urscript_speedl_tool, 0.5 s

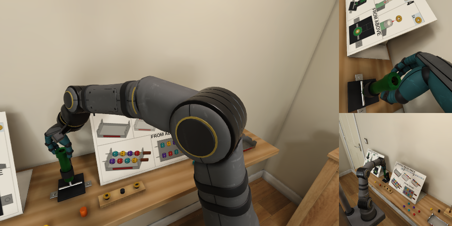R -296 354 401, 1 100 1, -94 1 33, 39, tips 12 13 104, 18 64 105, 3 65 105. Base. Camera 516, 3 44 90, 100 -7 0

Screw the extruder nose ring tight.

speedl(in_tool([0.000, 0.001, -0.001, -0.01, -0.01, -2.02]), a=5)
rq_move(132)
set_thumb([0.000, 0.000, 0.000])
set_index([0.000, 0.000, 0.000])
set_middle([0.000, 0.000, 0.000])
set_base([0.000, 0.000, 0.000])
